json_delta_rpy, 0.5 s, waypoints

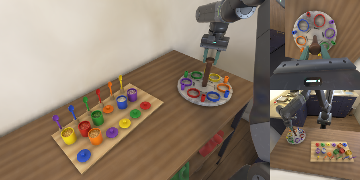R 553 -359 175, 0 0 -100, 88 48 0, 38. Base. Camera 99 313 631, 68 -36 -64, -52 -85 -7

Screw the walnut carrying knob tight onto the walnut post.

{"arm": {"position": {"x": -0.4, "y": 1.6, "z": -0.1}, "rotation": {"roll": -0.2, "pitch": 0.1, "yaw": -57.1}, "grip": 0.29}, "base": {"forward": -0.1, "left": 0.1, "turn_left": 0.0}}
